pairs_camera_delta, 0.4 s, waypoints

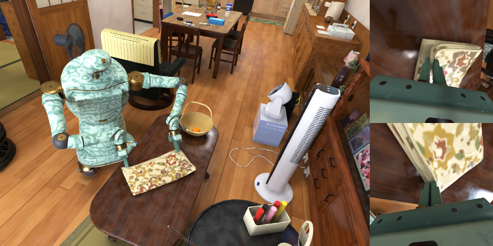R -360 262 1377, 16 93 33, 28 27 -92, 3. L -52 187 1517, 12 95 28, 45 20 -87, 8. Camera 1598, 9 -78 -62

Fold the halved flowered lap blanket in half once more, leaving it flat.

R: position x=+2 y=-3 z=-1 rotation rx=+0.1 ry=+0.0 rz=+0.1 grip=-3 | L: position x=+3 y=-8 z=-1 rotation rx=-0.3 ry=+0.4 rz=-0.4 grip=-1
